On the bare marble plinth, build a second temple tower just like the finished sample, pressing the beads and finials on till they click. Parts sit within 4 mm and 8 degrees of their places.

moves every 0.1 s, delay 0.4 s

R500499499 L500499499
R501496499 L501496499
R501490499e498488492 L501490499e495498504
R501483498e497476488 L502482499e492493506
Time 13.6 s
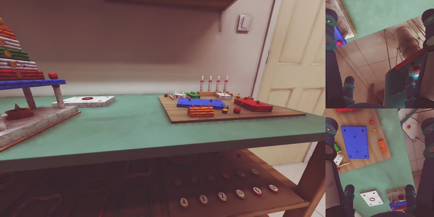C517 R556446317500600500415500447126t500427623i572500623m500572623r428500623e610420277 L466453304501600500585499553126t500573623i573500623m500427623r427500623e437415239 E468517

R500476498e496470487 L500475498501500500500e494487505
R500472498e493470488 L501472499e499487504
R501473500e494472490 L501473500e501487504
R501477500e497474493 L500477500e501486503
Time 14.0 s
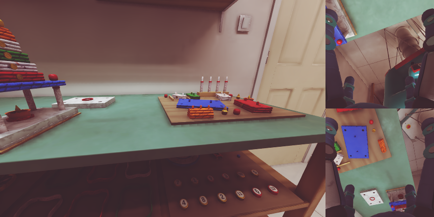C517 R556446317500600500415500448126t500427623i572500623m500572623r428500623e609418274 L467453303501600500585499553126t500573623i573500623m500427623r427500623e436418241 E468517

R500480500e498476494 L500479499e499484502
R500479499e497476494 L501479499e500485502
R500479499e498477496 L501480500e500485502
R500479500e500478498 L500480500e500485502
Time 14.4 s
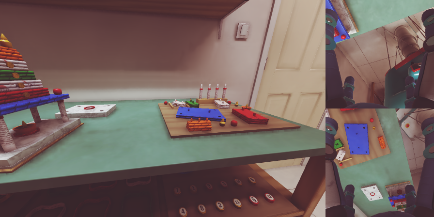C517 R556444317500600500415500447126t500427623i572500623m500572623r428500623e607415270 L466451303501600500585499553126t500573623i573500623m500427623r427500623e435421242 E468517

R500478500e500478499 L500479500e500485503
R500481500e501479500 L500481500e499486503
R500488500e503483500 L500488500e496489503
R500495500 Le496496503
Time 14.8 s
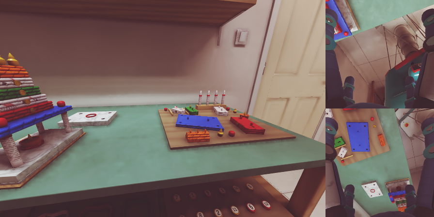C517 R556445317500600500415500447126t500427623i572500623m500572623r428500623e605414269 L466452304501600500585499553126t500573623i573500623m500427623r427500623e435423243 E468517

hold
hold
L501497499500500500500
hold
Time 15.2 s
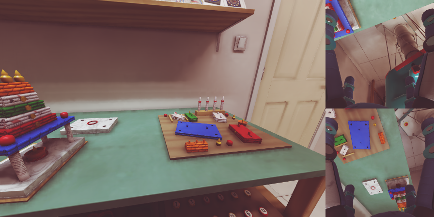C517 R556447317500600500415500447126t500427623i572500623m500572623r428500623e606415269 L466454304501600500585499553126t500573623i573500623m500427623r427500623e434426244 E468517

B499500498
B492500491
B482500477
B471501462
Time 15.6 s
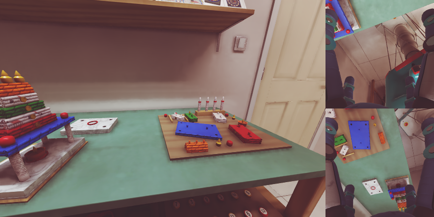C517 R556447317500600500415500447126t500427623i572500623m500572623r428500623e606415269 L466454304501600500585499553126t500573623i573500623m500427623r427500623e434426244 E468517

R504497495 L504496495 B461500448
R503498497 B453500437
L500499500 B447500425
R501499499 L501499500 B444500415
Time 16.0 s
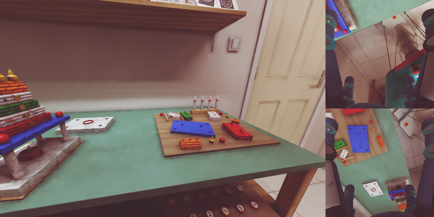C517 R556447317500600500415500447126t500427623i572500623m500572623r428500623e606415268 L466454304501600500585499553126t500573623i573500623m500427623r427500623e435426244 E468517

L502498499500501500500 B442499410
B443499405
B447498406
B452497411
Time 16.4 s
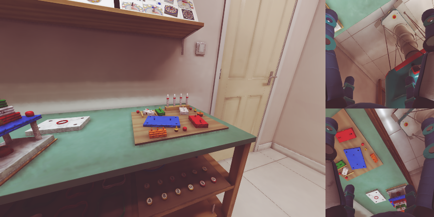C517 R556447317500600500415500447126t500427623i572500623m500572623r428500623e606415269 L466454304501600500585499553126t500573623i573500623m500427623r427500623e435426245 E468517

B460496420
B470495432
B481495446
L498500502
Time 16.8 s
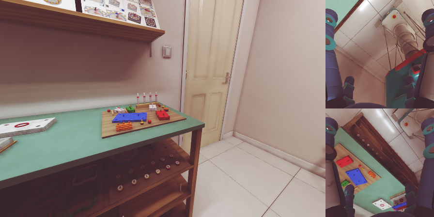C517 R556447317499600500415500447126t500427623i572500623m500572623r428500623e606415269 L467454304501600500585500552126t500573623i573500623m500427623r427500623e435427245 E468517

R498499502
L497499501500499500500
L498498498
R502498497
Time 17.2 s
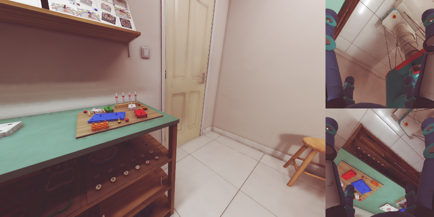C517 R556447317499600501415500447126t500427623i572500623m500572623r428500623e606415269 L467454304501600500585500552126t500573623i573500623m500427623r427500623e435427245 E468517

hold
hold
hold
L501499499
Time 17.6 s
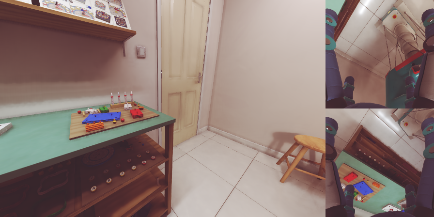C517 R556447317499600500415500447126t500427623i572500623m500572623r428500623e606415269 L466454304501600500585500553126t500573623i573500623m500427623r427500623e434426245 E468517

hold
B500500499
B503500494
B507500484
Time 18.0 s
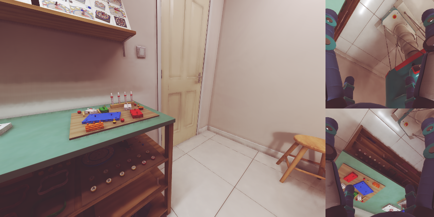C517 R556447317500600500415500447126t500427623i572500623m500572623r428500623e606415269 L466454304501600500585500553126t500573623i573500623m500427623r427500623e434426244 E468517

B512499476
B516499468
B520498461
R501499500 L500499501 B523497454
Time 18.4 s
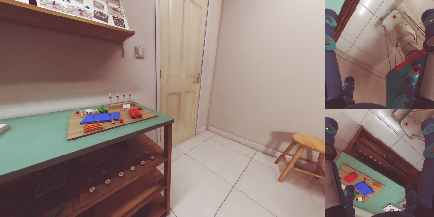C517 R556447317500600500415500447126t500427623i572500623m500572623r428500623e606415269 L466454304501600500585500553126t500573623i573500623m500427623r427500623e434426245 E468517

B526495449
R501499500 B529494447
L501499501 B532492445
B534491441
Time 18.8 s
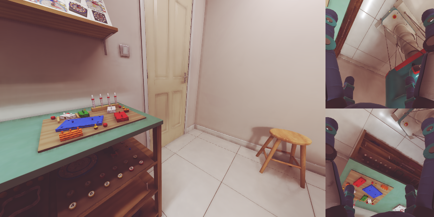C517 R556447317500600500415500447126t500427623i572500623m500572623r428500623e606415269 L466454304501600500585500553126t500573623i573500623m500427623r427500623e435426245 E468517

B535489438
B536487438
R501499500 B537485440
B537483440
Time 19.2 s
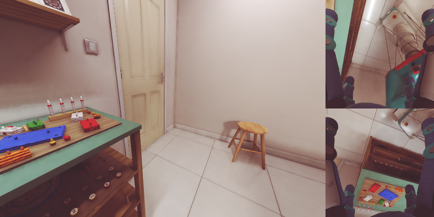C517 R556447317500600500415500447126t500427623i572500623m500572623r428500623e606415269 L466454304501600500585500553126t500573623i573500623m500427623r427500623e435426245 E468517

B537481442
B536480446
B533478452
L500499500 B530477457
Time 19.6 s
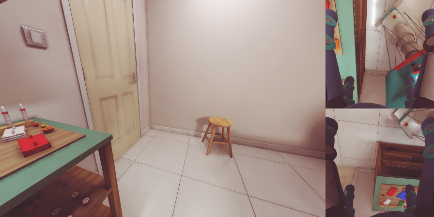C517 R556447317500600500415500447126t500427623i572500623m500572623r428500623e606415269 L466454304501600500585500553126t500573623i573500623m500427623r427500623e435426245 E468517

B527475466
B523474474
B518473483
R500499499 B513472492
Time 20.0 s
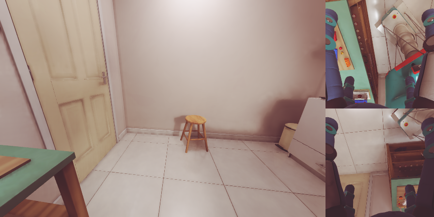C517 R556447317500600500415500447126t500427623i572500623m500572623r428500623e606415269 L466454304501600500585500553126t500573623i573500623m500427623r427500623e435426245 E468517

B508471502
L500498498 B504470512
R500498498
hold
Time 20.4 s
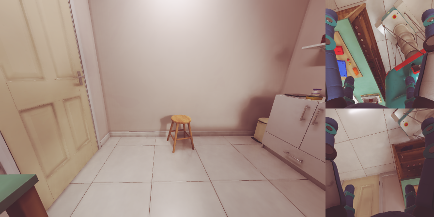C517 R556447318500600500415500447126t500427623i572500623m500572623r428500623e606415269 L466454304501600500585500553126t500573623i573500623m500427623r427500623e435426244 E468517

hold
hold
hold
hold
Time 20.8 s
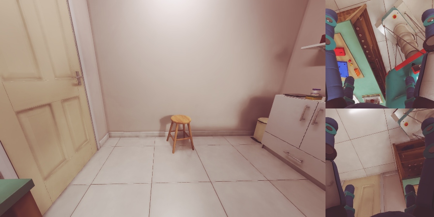C517 R556447318500600500415500447126t500427623i572500623m500572623r428500623e606415269 L466454304501600500585500553126t500573623i573500623m500427623r427500623e435426244 E468517

R500499500 L500499500
hold
hold
B500500500
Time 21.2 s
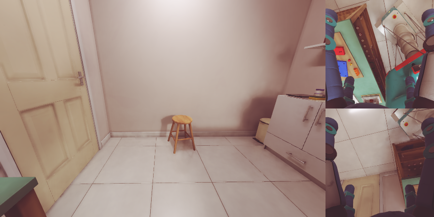C517 R556447318500600500415500447126t500427623i572500623m500572623r428500623e606415269 L466454304501600500585500553126t500573623i573500623m500427623r427500623e435426245 E468517

E510500
E531500
E560499
R502498497 L502498498 E591499
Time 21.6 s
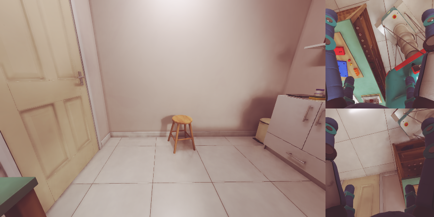C517 R556447318500600500415500447126t500427623i572500623m500572623r428500623e606415269 L466454304501600500585500553126t500573623i573500623m500427623r427500623e435426245 E468517

E619499
E641499
E656499
E662499
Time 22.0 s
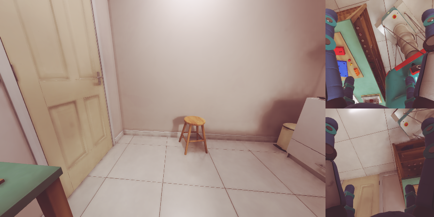C517 R570447308500600500408500461126t500427623i572500623m500572623r428500623e611415253 L479454308501600500592500539126t500573623i573500623m500427623r427500623e438426254 E477517

R499498499 L499498498 E661499
E650499
E632499
E607499
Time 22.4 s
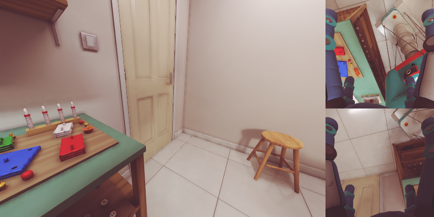C517 R607447244500600501404500529126t500427623i572500623m500572623r428500623e603415175 L537454303500600499596500472126t500573623i573500623m500427623r427500623e472427286 E516516

R499499499 E577499
E544499
hold
hold
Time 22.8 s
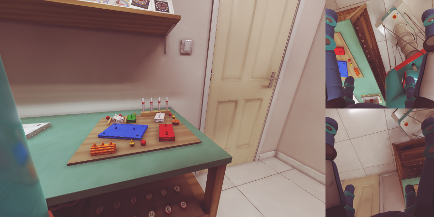C517 R599447181500600500437500578126t500427623i572500623m500572623r428500623e557415125 L574454268500600499563500422126t500573623i573500623m500427623r427500623e511427292 E551516

hold
hold
hold
hold
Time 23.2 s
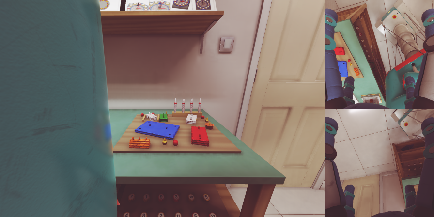C516 R591447166500600500450500586126t500427623i572500623m500572623r428500623e541415118 L580454256500600499551500414126t500573623i573500623m500427623r427500623e521427289 E559516

hold
L499499499499500500500
L499499497498499500500
L499500494496499500500
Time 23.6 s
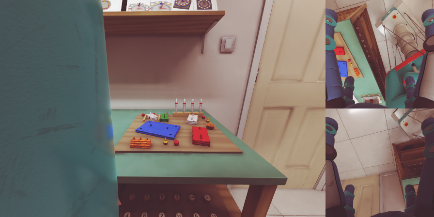C516 R591447166500600500450500586126t500427623i572500623m500572623r428500623e541415118 L580454256500600499551500414126t500573623i573500623m500427623r427500623e521427289 E560516

L499501490493498500500
L499501487490497500500e499499506
L498500484488496501500e498499506
L497498481485495502500e499500507
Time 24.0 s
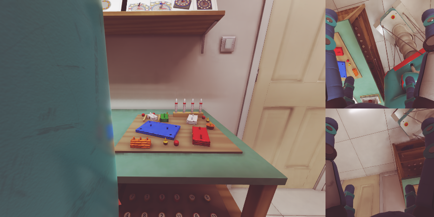C516 R591447166500600500450500586126t500427623i572500623m500572623r428500623e541415118 L580455255500600496551497414126t500573623i573500623m500427623r427500623e521427290 E560516

L496497477483494503500e499502509
L496495475481492504500e499502511
L495492474479491506500e499502512
L493488473477489508500e498503514
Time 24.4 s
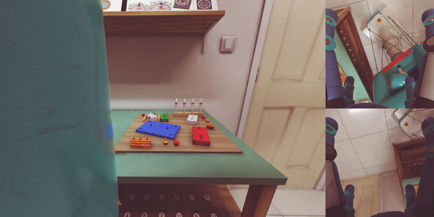C516 R591447166500600500450500586126t500427623i572500623m500572623r428500623e541415118 L579455248499598479556483419126t500573623i573500623m500427623r427500623e521427293 E560516

L493484472475487510500e498503515
L493479472473486513500e497504516
L494475474472485517500e497504516
L496470477471483520500e497504517
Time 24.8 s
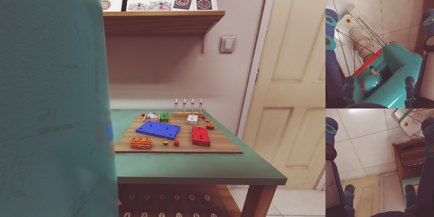C516 R591447166500600500450500586126t500427623i572500623m500572623r428500623e541415118 L577452236496587450569466436126t500573623i573500623m500427623r427500623e520428297 E560516

L498465482470482524500e496505518
L501463488469481528500e495505519
L506461494469481532500e495506519
L511461500469481535500e495506519
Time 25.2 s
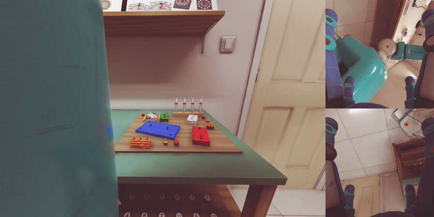C516 R591447166500600500450500586126t500427623i572500623m500572623r428500623e541415118 L575441224494558419588465469126t500573623i573500623m500427623r427500623e519429304 E560516

L516464508470481539500e494507519
L522470516470481542500e493506519
L528478521470482543500e494507518
L538489522475479536500e497506512
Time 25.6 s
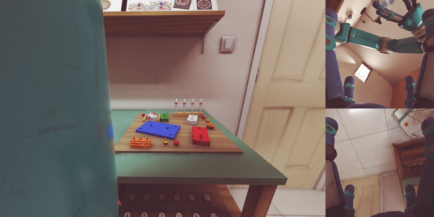C516 R591447166500600500450500586126t500427623i572500623m500572623r428500623e541415118 L578424221503514401600504504126t500573623i573500623m500427623r427500623e517431311 E560516

L549502522483474528500e500505505
L552513523489471523500e502504500
L549523527493471523500
L543533530495471525500
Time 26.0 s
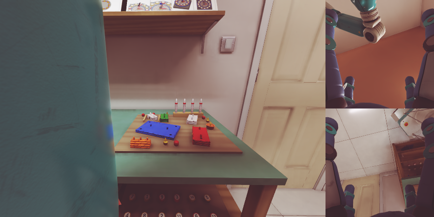C516 R591447166500600500450500586126t500427623i572500623m500572623r428500623e541415118 L591414229533483407575564515126t500573623i573500623m500427623r427500623e515434318 E560516

L536540532497472526500e503504500
L528547533499473527500
L519552534500475528500
L509556534501477529500e502502499
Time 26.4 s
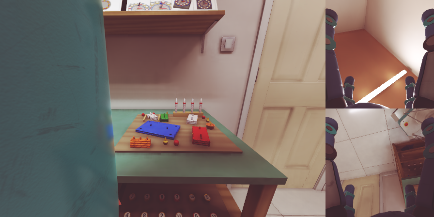C516 R591447166500600500450500586126t500427623i572500623m500572623r428500623e541415118 L614423241573492432537588529126t500573623i573500623m500427623r427500623e515434318 E560516

L501555544501476529500e501506505
L499554581496471529500e494514521
L493553616491466528500e485523537
L480556626490466528500e479527542
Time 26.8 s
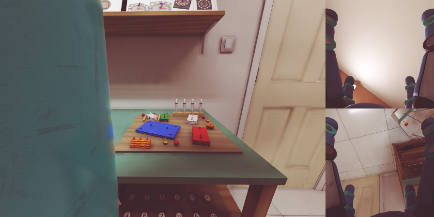C516 R591447166500600500450500586126t500427623i572500623m500572623r428500623e541415118 L623444255589521459493594533126t500573623i573500623m500427623r427500623e516435318 E560516

L466557615490468528500e477526538
L455555600490470527500e475525534
L447552586490473526500e473523530
L442547574490476524500e473520526
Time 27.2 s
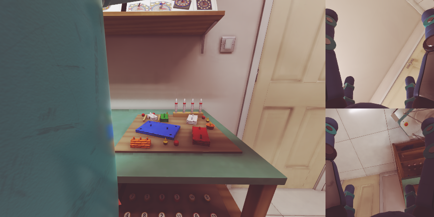C516 R591447166500600500450500586126t500427623i572500623m500572623r428500623e541415118 L621469294582557493444582511126t500573623i573500623m500427623r427500623e513441326 E560516

L441542562490479523500e475516521
L442535550491481522500e477515517
L445529540492484520500e479514514
L449525532493486517500e481512512
